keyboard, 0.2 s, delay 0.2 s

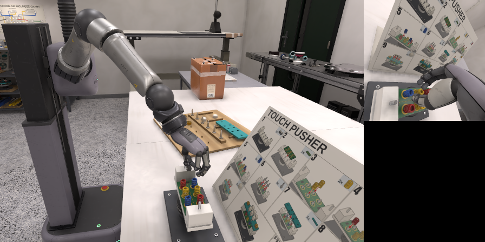R 38 351 504, 0 100 0, 84 0 -54, 18, tips 12 24 104, 20 55 106, 6 55 105, -8 34 55. Base. Camera 1220, 1 39 92, 100 -2 0

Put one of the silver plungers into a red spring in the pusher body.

> z12 thumb 0 -15 2 index -2 17 2 middle -1 -13 -11
